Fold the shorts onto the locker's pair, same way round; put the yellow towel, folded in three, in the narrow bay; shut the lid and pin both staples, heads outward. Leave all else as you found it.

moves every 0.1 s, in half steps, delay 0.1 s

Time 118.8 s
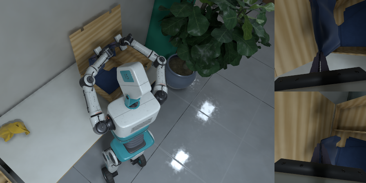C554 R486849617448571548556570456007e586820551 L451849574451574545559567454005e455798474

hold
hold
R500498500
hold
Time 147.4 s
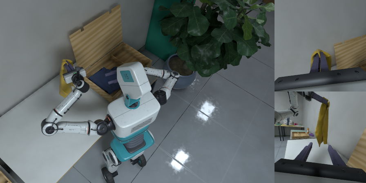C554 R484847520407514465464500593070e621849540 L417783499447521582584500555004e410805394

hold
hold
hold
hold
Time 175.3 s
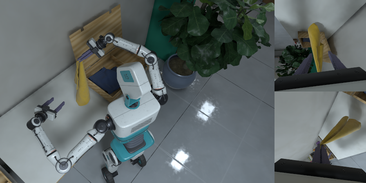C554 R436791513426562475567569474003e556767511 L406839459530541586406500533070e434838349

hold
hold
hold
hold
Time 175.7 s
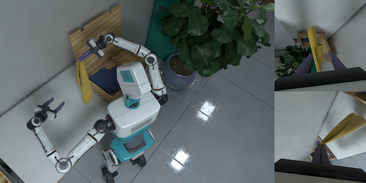C554 R436791513426562475567569474003e556767511 L406839459530541586406500533070e434838349

hold
hold
hold
hold
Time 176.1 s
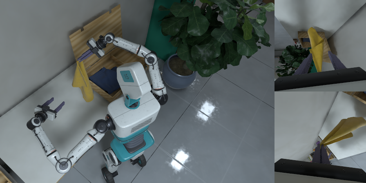C554 R436791513426562475567569474003e556767511 L406839459530541586406500533070e434838349

hold
hold
hold
hold
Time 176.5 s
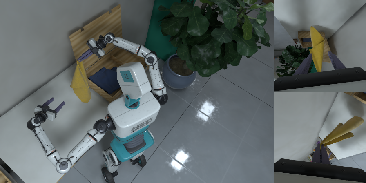C554 R436791513426562475567569474003e556767511 L406839459530541586406500533070e434838349

hold
hold
hold
hold
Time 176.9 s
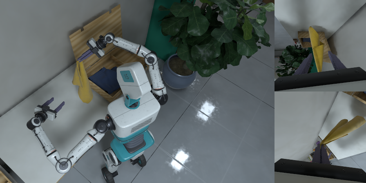C554 R436791513426562475567569474003e556767511 L406839459530541586406500533070e434838349

hold
hold
hold
hold
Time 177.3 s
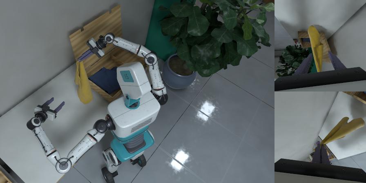C554 R436791513426562475567569474003e556767511 L406839459530541586406500533070e434838349

hold
hold
hold
hold
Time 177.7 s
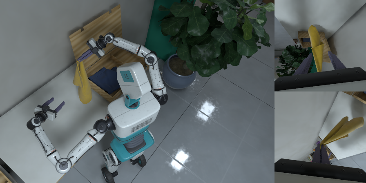C554 R436791513426562475567569474003e556767511 L406839459530541586406500533070e434838349

hold
hold
hold
hold
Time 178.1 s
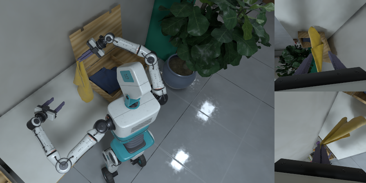C554 R436791513426562475567569474003e556767511 L406839459530541586406500533070e434838349

hold
hold
hold
hold
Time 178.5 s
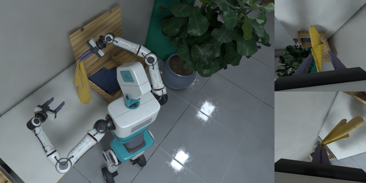C554 R436791513426562475567569474003e556767511 L406839459530541586406500533070e434838349

hold
hold
hold
hold
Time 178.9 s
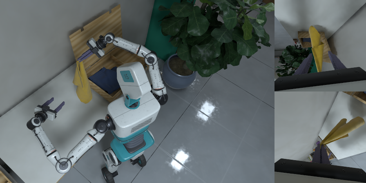C554 R436791513426562475567569474003e556767511 L406839459530541586406500533070e434838349

hold
hold
hold
hold
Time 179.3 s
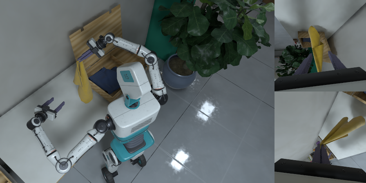C554 R436791513426562475567569474003e556767511 L406839459530541586406500533070e434838349

hold
hold
hold
hold
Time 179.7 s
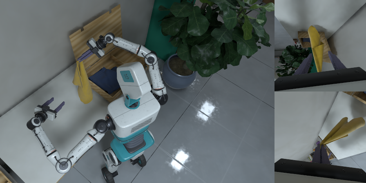C554 R436791513426562475567569474003e556767511 L406839459530541586406500533070e434838349

hold
hold
hold
hold
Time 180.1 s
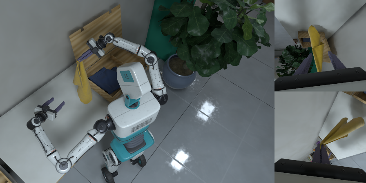C554 R436791513426562475567569474003e556767511 L406839459530541586406500533070e434838349

hold
hold
hold
hold
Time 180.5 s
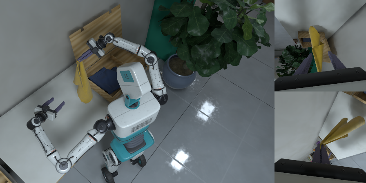C554 R436791513426562475567569474003e556767511 L406839459530541586406500533070e434838349

hold
hold
hold
hold
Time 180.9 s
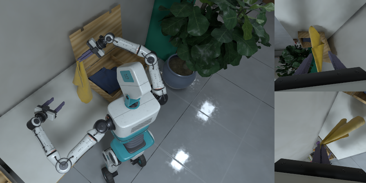C554 R436791513426562475567569474003e556767511 L406839459530541586406500533070e434838349

hold
hold
hold
hold
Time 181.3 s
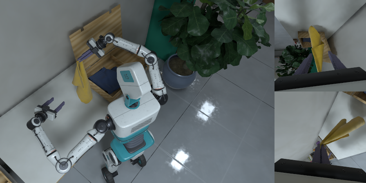C554 R436791513426562475567569474003e556767511 L406839459530541586406500533070e434838349

hold
hold
hold
hold
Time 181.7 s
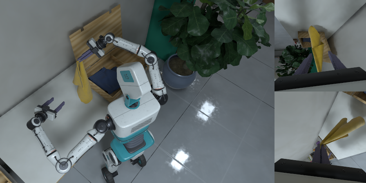C554 R436791513426562475567569474003e556767511 L406839459530541586406500533070e434838349

hold
hold
hold
hold
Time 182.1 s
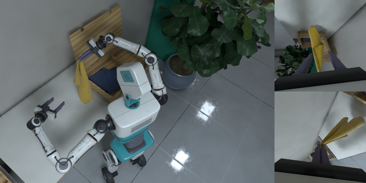C554 R436791513426562475567569474003e556767511 L406839459530541586406500533070e434838349

hold
hold
hold
hold
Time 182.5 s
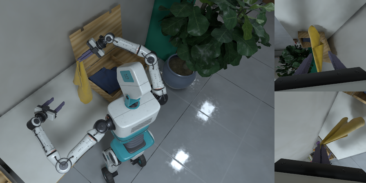C554 R436791513426562475567569474003e556767511 L406839459530541586406500533070e434838349

hold
hold
hold
hold
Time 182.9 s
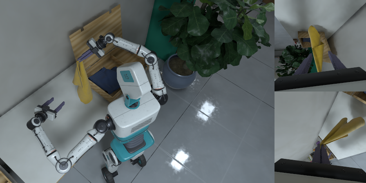C554 R436791513426562475567569474003e556767511 L406839459530541586406500533070e434838349

hold
hold
hold
hold
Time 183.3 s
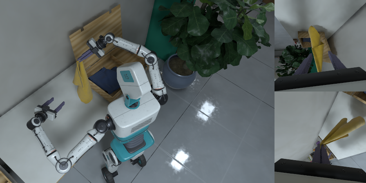C554 R436791513426562475567569474003e556767511 L406839459530541586406500533070e434838349

hold
hold
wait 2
R497498502498504501500 L505500506500496500486
R494496505497506502500 L510498513497494500500
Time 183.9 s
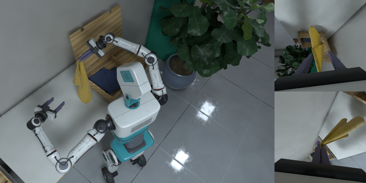C554 R436791513426562475567570473003e556767511 L406839459530541586405500532070e434838349

R492494506498510504500 L514496517496492501500
R487494510499512506500 L517496525496488501500
R487492510499512506500 L520496525496486501500
R487492510499512506500e503496498 L520496525494488499500
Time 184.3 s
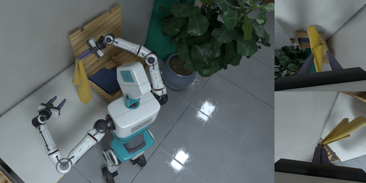C554 R433790515422559480562571467003e557766509 L410838464521544587403500524056e435837348

R487492510499512506500e503498500 L518496526494488499500
R487492513499514506500e500498497 L518496526496486501500
R487492513499514506500e499496493 L520496525496486501500
R487492510499512506500 L519494524496488501500
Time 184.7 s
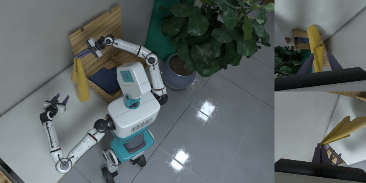C554 R430788517418556488555573461003e557766509 L414837470512548587401501513056e434835349

R487492510499512506500 L519496524496488501500
R487494510499512506500 L520496525496488501500
R489494509501510504500e498498494 L517496522496490501500
R491494507501510504500e496498498 L513496520497490500500e489478509
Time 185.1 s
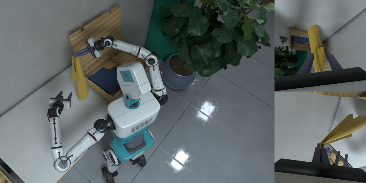C554 R428787519415553495549575457003e557765507 L418836475504551586400501505056e431832351

R491494507498510504500e498498497 L511498517497490500500e503454498
R494494505500506503500 L507498509497492500500e517436486
R495496504500504503500 L509498508e524424489
R495496504500506503500 L509498511498496501500e523424494
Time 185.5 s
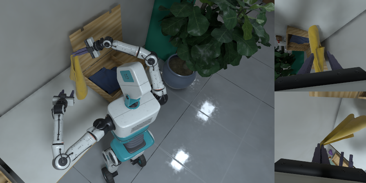C554 R426786520414551499546576454003e556765506 L420835478500553585400501499056e434819349

R494498505500506503500 L509498511498494501500e523430500
R494496505500506503500 L509498511499496498500e527426505
R492496506500508503500e496500498 L512498516497494500500e537400514
R491494507501510504500e495500497 L514496522496490501500e548384529
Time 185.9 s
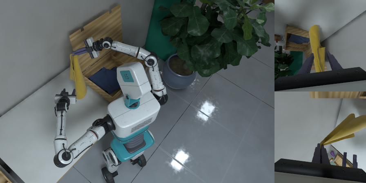C554 R424785521413550503542577451003e556764505 L422835481495554584400501494056e440800351

R492492509499510506500e495500494 L517496522496490501500e548394536
R492494509499508506500e495498494 L515498519497492500500e542418534
R491494505500506503500e495498497 L510500513499494498500
R494498502500504503500e496500498 L506500508500496500500
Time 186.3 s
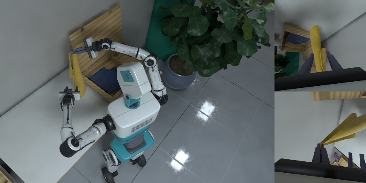C554 R423784523412547508537578449003e555764504 L425834485490557582401500488056e448784357

Re499500498 L502500503500498500500
R500500500500502500500
R500498500
hold
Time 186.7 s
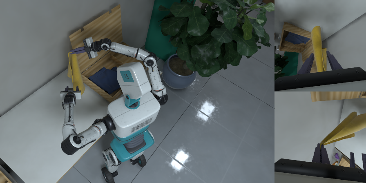C554 R422784523412547509536578448003e554764503 L426835486489557581401500486056e450780359

hold
hold
hold
hold
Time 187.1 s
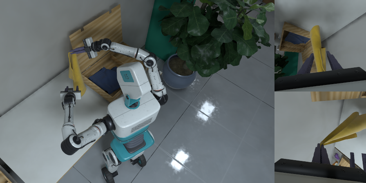C554 R422784523412547509536578448003e554764503 L426835486489557581401500486056e450780359

hold
hold
hold
hold
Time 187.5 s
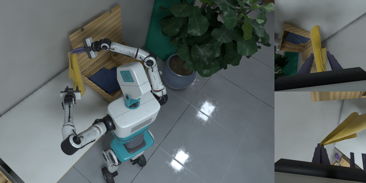C554 R422784523412547509536578448003e554764503 L426835486489557581401500486056e450780359

hold
hold
hold
hold
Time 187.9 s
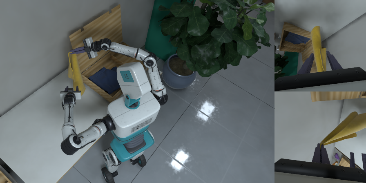C554 R422784523412547509536578448003e554764503 L426835486489557581401500486056e450780359

hold
hold
hold
hold
